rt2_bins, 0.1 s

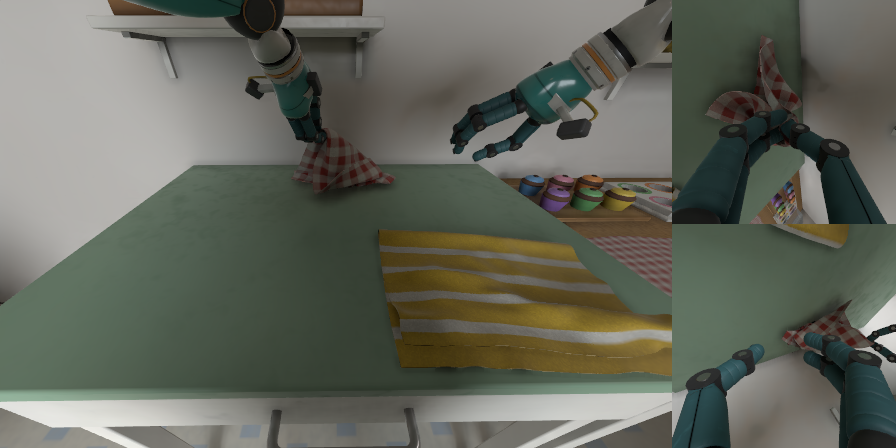R 602 -243 938, 43 48 -76, -23 87 43, 43, tips 0 -31 146, 12 30 147, -12 30 146. L 683 40 947, 64 -22 -74, 72 -17 67, 0, tips 0 5 147, 12 -5 147, -12 -5 148. Base. Head 0 36. Camera 196 0 1061, 81 0 -58, 0 -100 0

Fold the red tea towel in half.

0 124 129 130 133 130 129 168 128 128 128 128 128 128 128 128 128 123 130 137 128 131 129 255 128 128 128 128 128 128 128 128 128 128 128 128 128 128
